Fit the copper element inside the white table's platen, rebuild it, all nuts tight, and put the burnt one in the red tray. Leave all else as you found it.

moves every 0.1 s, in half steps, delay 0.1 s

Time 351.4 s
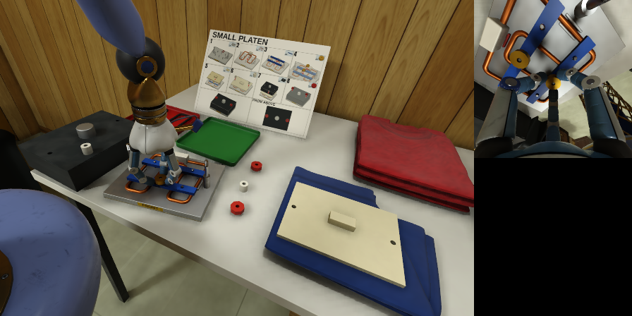C537 R464593351500600500493500400025t500480646i519505647m481511647e435458326

Ri505508499
Rt500497501i502504500
Rm499500500
hold
Ri499500500
hold
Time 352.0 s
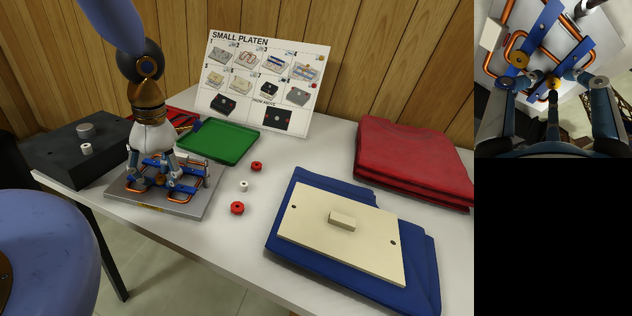C537 R464593351500600500493500400037t500474647i523513646m477513647e435458326

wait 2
R499476498500498500500t500498500i501501500m499501500
R504448498500494500500
R520426494500484500500
R539420489498472501500
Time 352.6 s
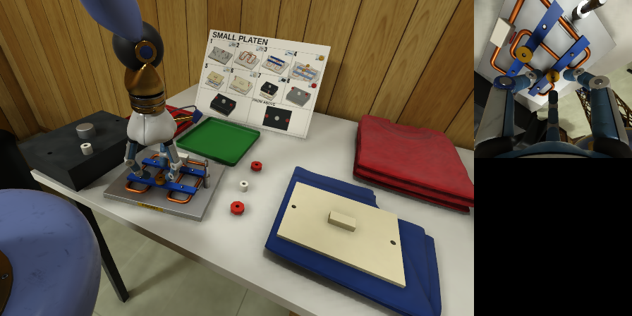C537 R465586351500600501497501400039t500472647i524514646m476514647e433455322

R569442482498466501500
R594470476498464501500
R608490473500464500500
R609498470499466498500
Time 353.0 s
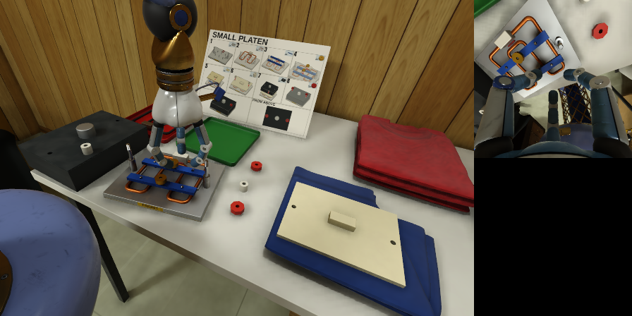C537 R481575347499600500522500402040t500472647i524514646m476514647e439449314

R609500470499466498500
R607500471500466500500
R607500471500464500500
R609498470501464497500
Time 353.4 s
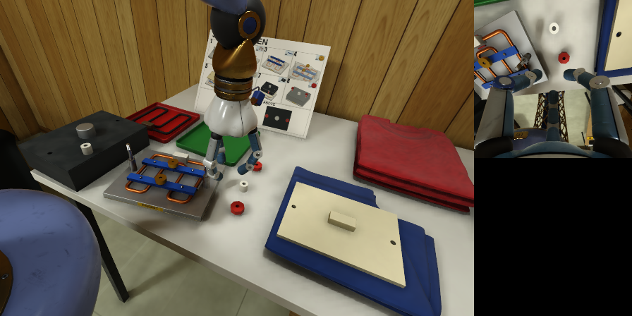C537 R504575341498600500546500411040t500472647i524514646m476514647e453452315

R608498473501466497500
R608500473502466499500
R607500471500464500500
R606500470499464498500
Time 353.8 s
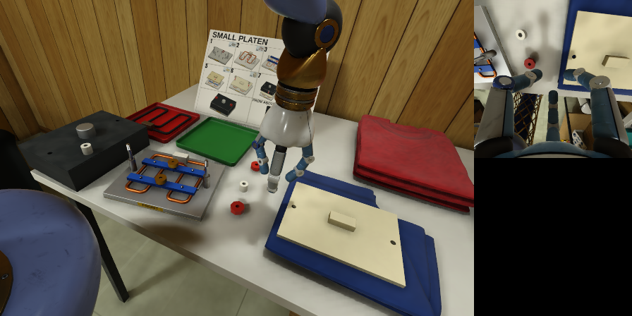C537 R527575335498600500568501427040t500472647i524514646m476514647e468458314

R607500471501466497500
R603506473502466499500
R587526477502468499500
R565546482502472499500
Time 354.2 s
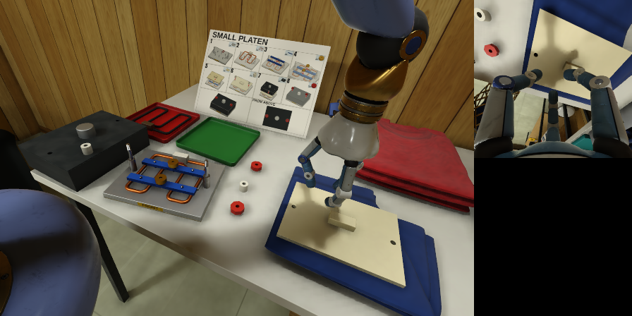C537 R552578329498600500586502449040t500472647i524514647m476514647e487470310

R536548490501480497500
R512538498501488497500
R500522500
R500510500
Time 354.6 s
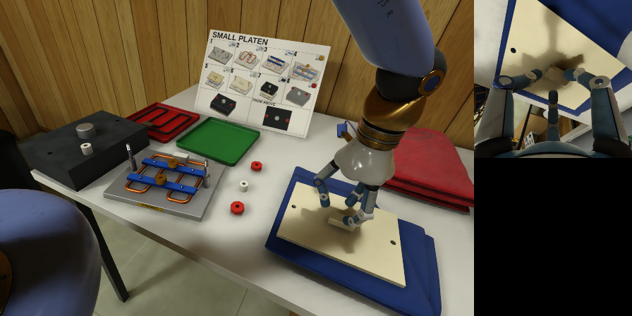C537 R556585327498600500591501458040t500472647i524514647m476514647e493476310

R500504500500500500500
hold
R498500501
hold
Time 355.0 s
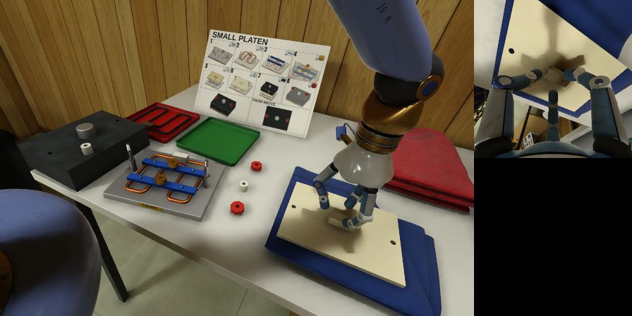C537 R557586327499600500591501459040t500472647i524514647m476514647e493476310

hold
hold
R499512498499500498500
R497526499500500496500
R498530501
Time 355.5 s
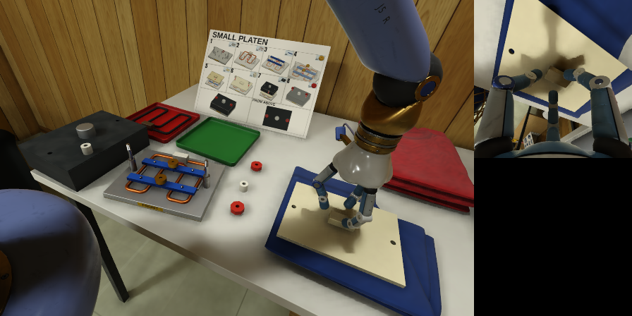C537 R556587327499600499591501459040t500472647i524514647m476514647e493477310

R500524500
R502514499
hold
R500500500
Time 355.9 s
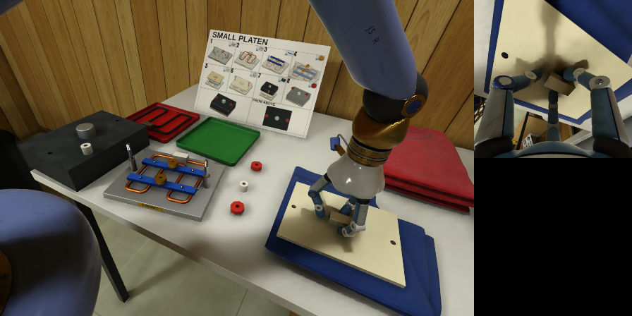C537 R556593327500600500591499459040t500472647i524514646m476514647e494479311

hold
Rt500503500i498499500m502498500
Rt500506500i496498500m504497500
Rm504497500
Rt500506500i496498500m505497500
Rt500506500i496497500m505497500
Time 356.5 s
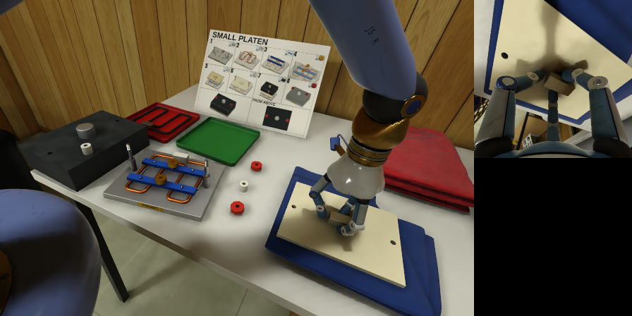C537 R556592327500600500591499459032t500476647i521513647m479512647e494479311

Rt500506500i496497500m505497500
Rt500506500i500499500m501500500
Rt500503498i495498498m505498498
Rt500509495i488494494m512493493
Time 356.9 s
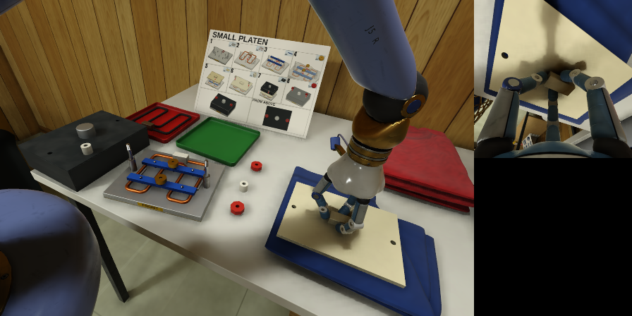C537 R556592327500600500591499459025t500481648i520511647m482511647e494479311

Rt500513493i481490490m519489489
Rt500514493i480489490m520489489
Ri481490490
hold
Ri481491490
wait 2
R500484500
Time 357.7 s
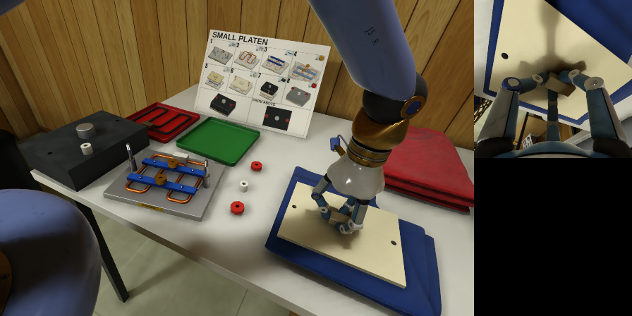C537 R556593327501600500591499459021t500483646i518510646m484509646e494479311

R498466501
R494442501500498500500
R487422505500496500500
R464418517500494500500
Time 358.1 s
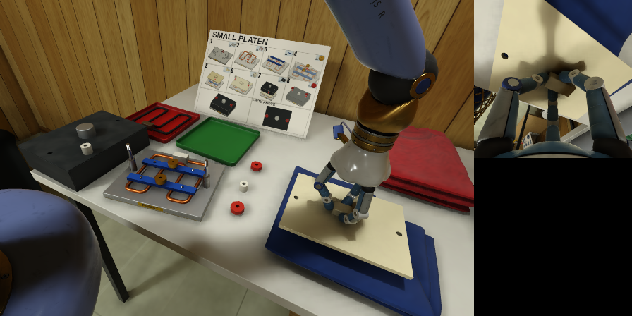C537 R556584328501600500591499459021t500483646i518510646m484509646e492475310

R438428528498494501500
R416456537498494501500
R403482544499494503500
R399496548499494503500
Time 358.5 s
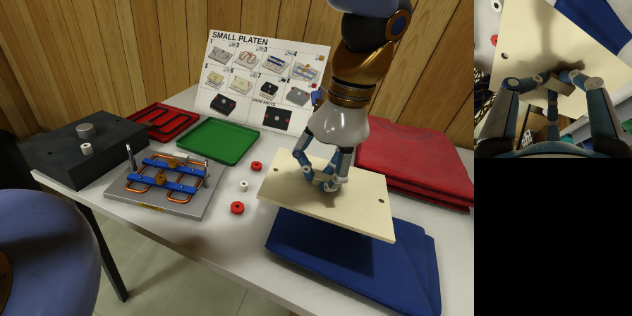C537 R541571334501600500593499464021t500483646i518510646m484509646e480463310

R397498549501494502500
R394498548500494500500
R395498546498494501500i480492490
R396498547499494503500
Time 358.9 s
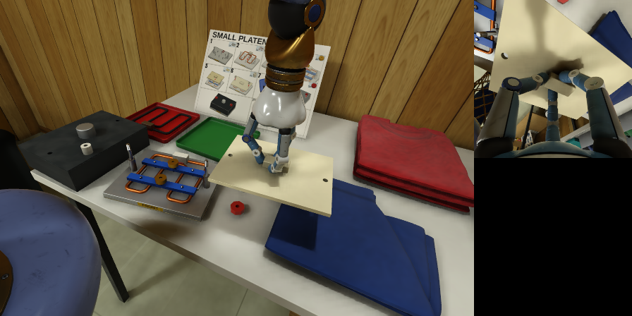C537 R519571344501600500595499468021t500483646i518510646m484509646e467456312

R398498546501494502500
R398498546501494502500
R398498546499494503500
R406498545498494501500
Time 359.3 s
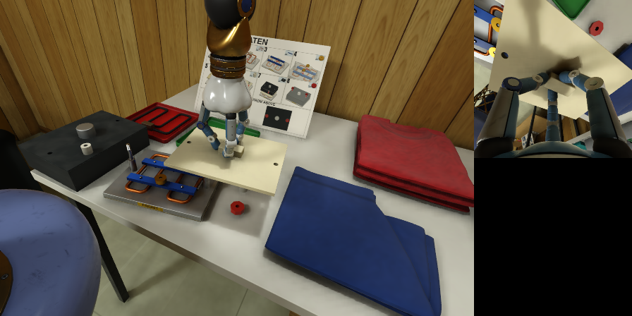C537 R497571354501600500596499472021t500483646i518510646m483509646e455452313

R417500539500496500500
R436500529501496502500m520491489
R457500518
R478500509
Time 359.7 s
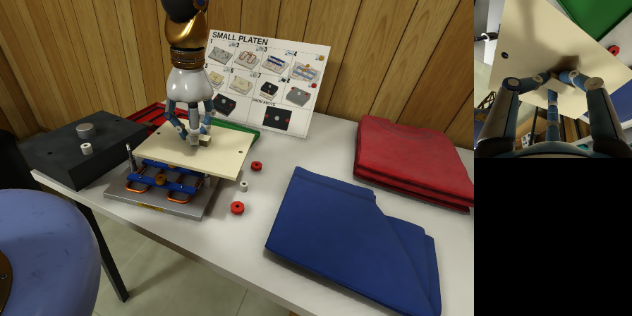C537 R481571362500600500597500475021t500483646i518510646m483509646e446451315

R491498505
R498498501
hold
hold
hold
